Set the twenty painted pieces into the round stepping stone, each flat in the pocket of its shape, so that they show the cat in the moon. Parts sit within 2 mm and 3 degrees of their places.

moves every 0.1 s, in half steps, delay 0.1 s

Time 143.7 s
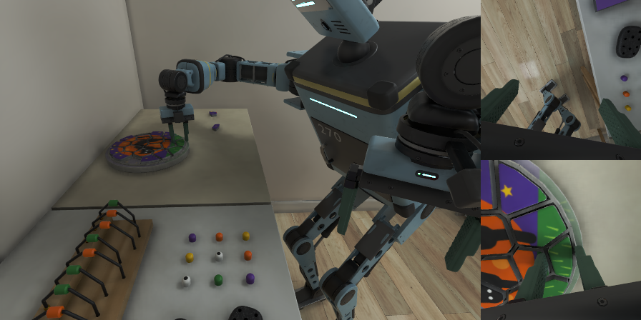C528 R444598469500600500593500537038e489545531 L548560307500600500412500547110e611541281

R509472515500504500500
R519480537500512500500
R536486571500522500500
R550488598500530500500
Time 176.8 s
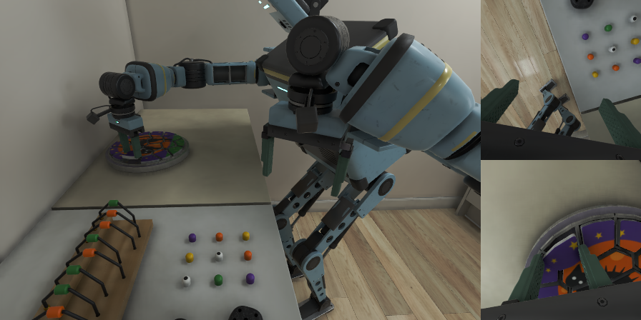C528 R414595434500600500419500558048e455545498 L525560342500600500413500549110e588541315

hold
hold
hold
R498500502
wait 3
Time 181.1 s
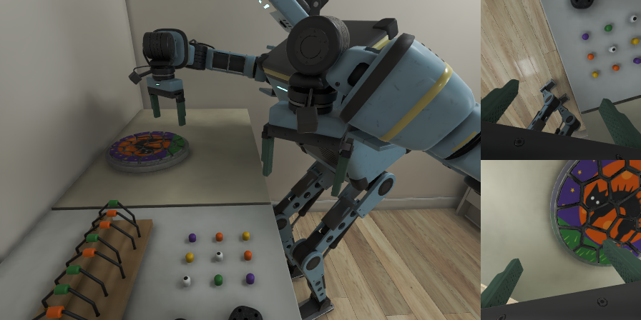C528 R443570445500600500420500560110e454532519 L525560342500600500413500549110e588541315

done
